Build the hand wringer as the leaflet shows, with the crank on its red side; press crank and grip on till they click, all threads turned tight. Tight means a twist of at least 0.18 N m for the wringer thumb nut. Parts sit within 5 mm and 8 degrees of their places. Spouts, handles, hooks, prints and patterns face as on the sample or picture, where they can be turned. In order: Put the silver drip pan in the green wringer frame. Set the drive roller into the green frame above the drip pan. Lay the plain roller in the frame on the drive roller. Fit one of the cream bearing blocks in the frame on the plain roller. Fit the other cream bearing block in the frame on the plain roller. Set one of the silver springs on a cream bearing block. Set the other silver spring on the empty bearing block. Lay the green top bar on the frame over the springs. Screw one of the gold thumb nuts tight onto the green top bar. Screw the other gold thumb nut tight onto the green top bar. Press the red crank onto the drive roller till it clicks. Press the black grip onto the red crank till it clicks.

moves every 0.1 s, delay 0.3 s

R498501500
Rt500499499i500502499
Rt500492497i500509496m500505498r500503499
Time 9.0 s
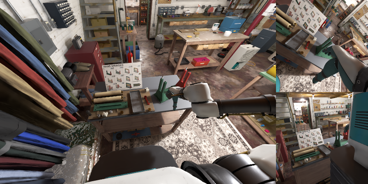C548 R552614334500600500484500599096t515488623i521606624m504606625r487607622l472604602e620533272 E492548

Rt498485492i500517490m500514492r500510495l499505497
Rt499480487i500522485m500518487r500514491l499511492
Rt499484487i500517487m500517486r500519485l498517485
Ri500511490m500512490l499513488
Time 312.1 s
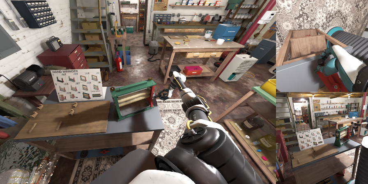C545 R555654392421555526529571436020t515530624i524564625m506566625r490543556l478542551e575595315 E465543

hold
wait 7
R496500497499500500500
R493501495499500501500
R490501494t504536483i498482493m499479490
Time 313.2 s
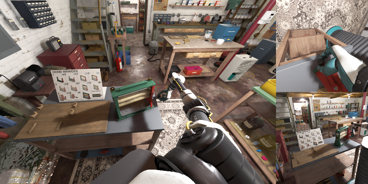C545 R553654391421555525529571436020t515530624i524564625m506566625r490543556l478542551e576596314 E465543

R490501494
R490500494
R490500494
R490500494
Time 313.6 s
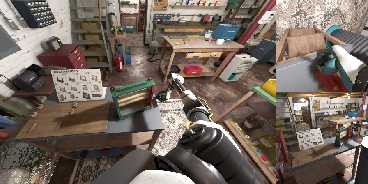C545 R550655390420555525528571435020t515530624i525563625m506566625r490543556l478542551e576596313 E465543

R490500494
R490500494
R491501495
R491501495
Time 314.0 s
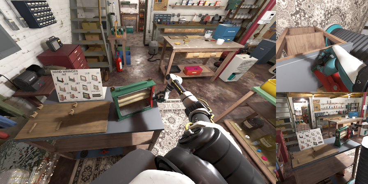C545 R546655388420555525528571435020t515530624i525563625m506566625r490543556l478542551e578597311 E465543

R488501494
R487501494
R486501493
R486501494t503538482i495481493m499482492
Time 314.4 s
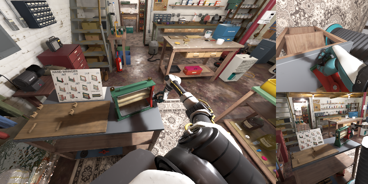C545 R544655386421555526528571435020t516530624i526563625m506566625r490543556l478542551e579598309 E465543

hold
hold
R492501498
R497500500t501539480i496480492
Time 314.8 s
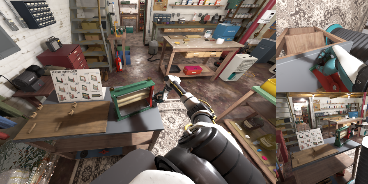C545 R543655386421556526529571435020t519529624i525563625m505565624r490543556l478542551e579598308 E465543

R501500502
R503501502
R503501502t504539480m501481491
hold
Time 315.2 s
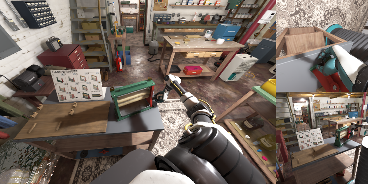C545 R544655386421556525529570435020t518530624i525564625m505565624r490543556l478542551e579598309 E465543

hold
hold
Rt505538481m498480491
hold
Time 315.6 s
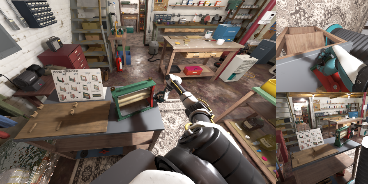C545 R546655387420555525528571435020t517530624i525563625m507566624r490543556l478542551e579598311 E465543

Rt505537482i496481493
hold
hold
R500500500
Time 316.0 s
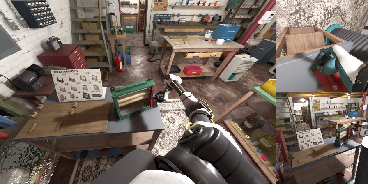C545 R546655387420555525528571435020t517530624i525563625m507565624r490543556l478542551e578598311 E465543

Rt505536483i495482493m498481492
hold
hold
R499500499t506537483i497481493
hold
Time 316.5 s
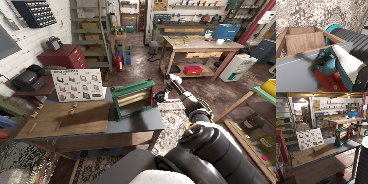C545 R546655388420555525528571435020t518530624i526563625m507565624r490543556l478542551e578598311 E465543

R500500499t506538481i497480492m500481491
R501500500t505537482
R502500500
Rt505536483i495481493m501482492
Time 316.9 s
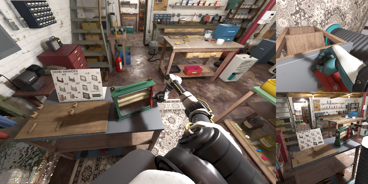C545 R546655388420555525528571435020t518530624i525564625m505565625r490543556l478542551e578598311 E465543

hold
hold
R504499501
R507500503
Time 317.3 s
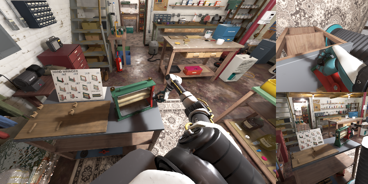C545 R546655388420555525528571435019t519530624i525564625m505565624r490543556l478542551e578598311 E465543

R510500504
R510500504
R510499504
R508500503
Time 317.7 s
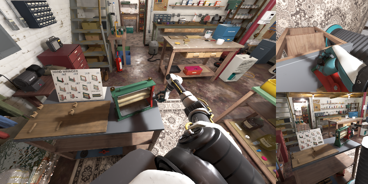C545 R547655388420555525528571435020t519530624i524564625m507565624r490543556l478542551e577597312 E465543

hold
R501501499
R500500498t499536484i498481493m499485493
Rt499535484
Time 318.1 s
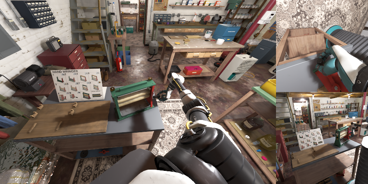C545 R552655391420555525528571435019t522529624i523564625m506563624r490543556l478542551e575596314 E465543

Ri497482493m499486493
Rt498534485i497483494
hold
hold
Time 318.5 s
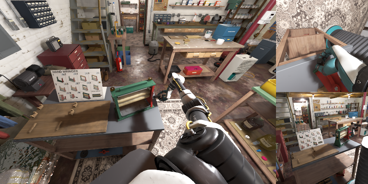C545 R552655391420555525528571435019t523529624i525564625m506563624r490543556l478542551e575596314 E465543

hold
hold
hold
hold
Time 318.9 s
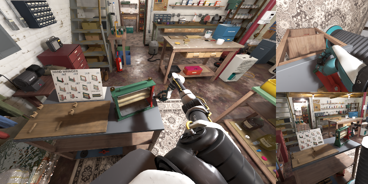C545 R552655391420555525528571435019t521529624i525564625m505563624r490543556l478542551e575596314 E465543

R499499496502496497500
R498498495503493494500
R495499494503492493500
R492499494502495495500
R490500494501497498500t498534485
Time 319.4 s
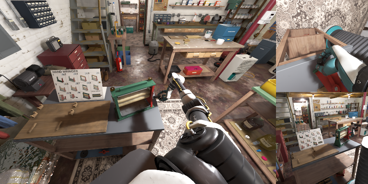C545 R552655390420556524530571436019t521529624i525564625m505563624r490543556l478542551e575596314 E465543

R489500494
R488500494
R488500493
R489500493
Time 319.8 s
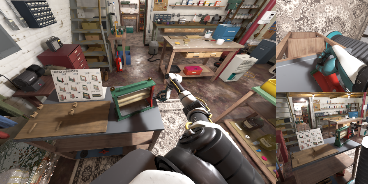C545 R550655388423560520540570441019t521529624i525564625m505563624r490543556l478542551e576597312 E465543

R490500494
R494501495
R497501497
hold
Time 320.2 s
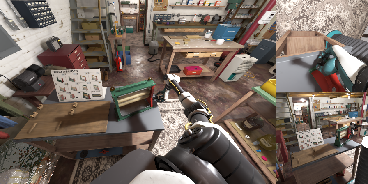C545 R546654387423560520540570441020t521529624i525564625m505564624r490543556l478542551e577599310 E465543

hold
hold
Rt498518495i498491498m500492497
Rt499500500i500499500m500499500
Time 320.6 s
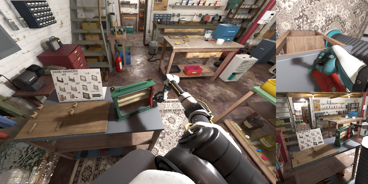C545 R544655386423560520540570441020t521529624i525564625m505564624r490543556l478542551e578599310 E465543

Rt500498500i500502500m500502500
Rt500497500i500504500m500504500
Rt498494499i500507499m500508500r500499502l500499501
Rt495495500i499506500m500506501r500497503l501498505
Rt495497500i499503500m501503501r500498506l500499503
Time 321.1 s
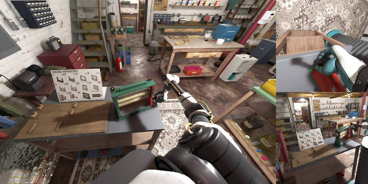C545 R544655386423560520540570441023t521526625i525565626m505564625r490543556l478542551e578599310 E465543

Rt496500500r500499504l501499505
R501500499500502500500r500500503l501499504
R502500500500506501500t499501500r500500502
R504500500499508502500r500500502l500499502
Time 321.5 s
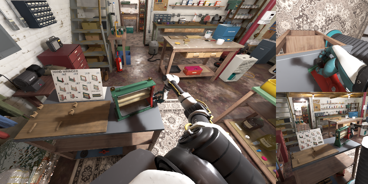C545 R544655386422560519540570441035t517521624i524572625m506571625r490540560l478540555e578599310 E465543

R504500500499509502500r500500502l500500502
R503500500499507502500r500500502
Rr500500502
hold
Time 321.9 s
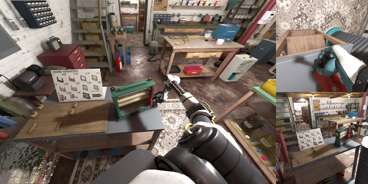C545 R545655386423559525534570437034t515522624i524572625m506571625r490540564l479539559e580598309 E465543

hold
hold
hold
R500501499
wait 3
Rt500511500i500489500m500495500
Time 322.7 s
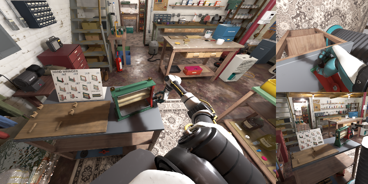C545 R546655387424558528530570435034t515522624i524572625m506571625r490540566l479539560e581597309 E465543

hold
Rt500505500i499494500m500495500
R500501499m500499499
Rt501518494i498491497m499492497r500501499l500500498
Rt503535485i498483493m499485493r500500497
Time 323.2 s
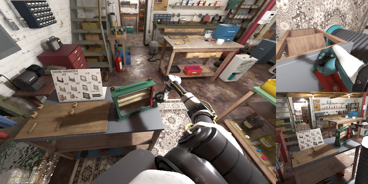C545 R546655387424558528530570436023t515528625i524564626m506568626r490540566l479539560e581597309 E465543

Rt505544477i497477490m499479490l501500497
R500500499t505542478r500500497
Rt505542478r500500497l501501498
Rr500500497l501500498
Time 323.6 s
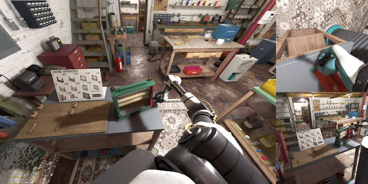C545 R546655387423558528530570436020t516530624i524563625m506566625r490540564l478539558e581597309 E465543

R498501498t505541479r500500497l500500498
R495501497t504539480i495480492m500481491r500500497l500500498
R493501496t504537483i495482493m500482493l500500498
R490501495t503535484m499483494r500501498l500501498
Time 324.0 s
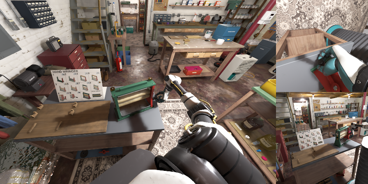C545 R546655387423558528530570435019t516530624i526562625m506566625r490540561l479540555e581597309 E465543

R488501495t502534485i497482494m498484494l500501498
R486501494t501533485i497483494m499485494
R484501494t500533486m499486495r499501499l500501499
R482501494t500532486m499486494
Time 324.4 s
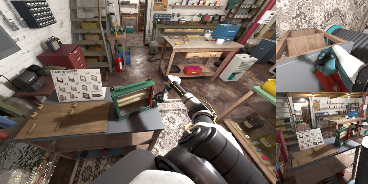C545 R544655386424559529530570436019t518530624i524563625m507565624r490540558l479540553e581598308 E465543

R481502494r500501499
Rt500533485m499485494r500502499
Rt501536483i496481493m499484494
Rt501540481i496479492m499482493
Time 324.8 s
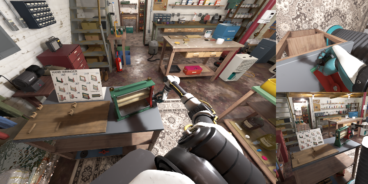C545 R543655386425559529531570436019t519530624i525563625m506565624r490541557l478541551e580598307 E465543

Rt501541479i496478491m499481492
hold
Rm498482492
Rt500540480i494479492m498482493
hold
R485503494t500538481i495480492m499483493
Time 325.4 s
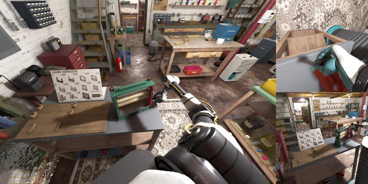C545 R542655386425560529531570436019t521530624i526563625m506565623r490543556l478542551e580598307 E465543

R490502496
R496502497
R500501499
R503501500
R503501500
hold
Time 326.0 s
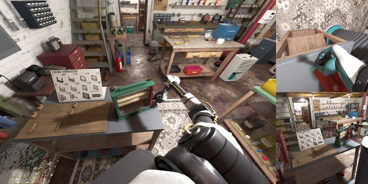C545 R544655386425559529531571436019t520530624i524563625m506565624r490543556l478542551e581598307 E465543

hold
R503501500t503537482
R504501501
Rt503537483i498481493
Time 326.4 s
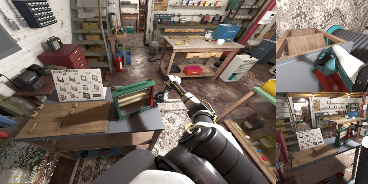C545 R546655387424558528530570436019t518530624i523563625m505565624r490543556l478542551e581597308 E465543

Rm501484493
hold
Rt504535484i497483494m500484494
Rt503534485i497484494m499485494
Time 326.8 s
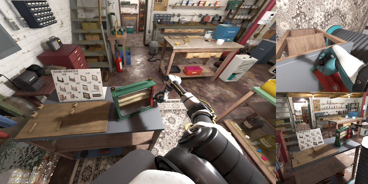C545 R546655387423558527530570436019t517530624i523563625m505565624r490543556l478542551e581598309 E465543

Rt503533486
Rt503532486i497485494m500486494
Rt502517495i498492498m500493498
Rt501500500i501500500m501500500
Rt500498500i501502500m500502500
Rt500497500i500504500m500504500
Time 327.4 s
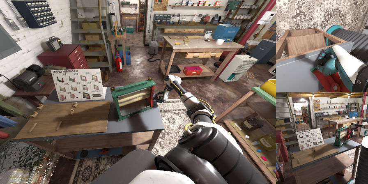C545 R546655387423558527530570435019t518529624i524562625m505565624r490543556l478542551e581598309 E465543

Rt500491499i500511500m500511500r500499502l500499501
Rt499484499i499516500m501516500r500500504l500499504
Rt498488500m501510501r500499504l500499503
Rt498495500r500498506l501499505
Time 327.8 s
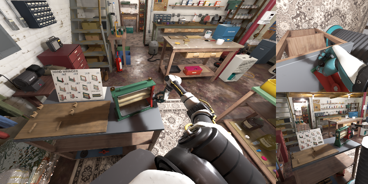C545 R546655387423558528530570435025t517526625i525564625m505567625r490543556l478542551e580597309 E465543

Rr500498505
Rr500499504l501499504
R504499501r500500502l500500502
R510496504r500500502
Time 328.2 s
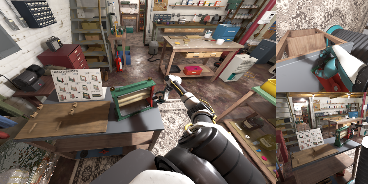C545 R546655387424558528530570436053t516512624i524580625m506581625r490541561l478540555e581597309 E465543

R519491507l500500501
R526486510
R531480512
R531477513
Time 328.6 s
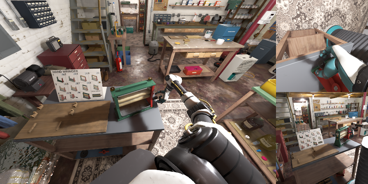C545 R548654388424558528530570435052t515513624i524580625m506580626r490540565l478539559e580597310 E465543

R527478511
R520483507
R512490503
R505495500
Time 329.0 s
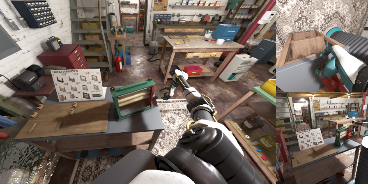C545 R559647393423558528530570435052t515513624i524580625m506580626r490540566l478539560e579591315 E465543

hold
hold
hold
hold
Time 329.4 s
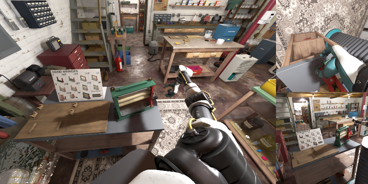C545 R565642396423558528530570435052t515513624i524580625m506580626r490540566l478539560e577588318 E465543

hold
hold
hold
hold
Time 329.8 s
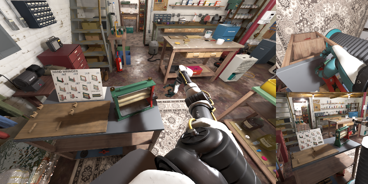C545 R565642396424558528530570435052t515513624i524580625m506580626r490540566l478539560e577588318 E465543

hold
hold
hold
hold
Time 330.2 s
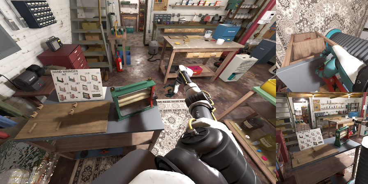C545 R565642396424558528530570435052t515513624i524580625m506580626r490540566l478539560e577588318 E465543

done
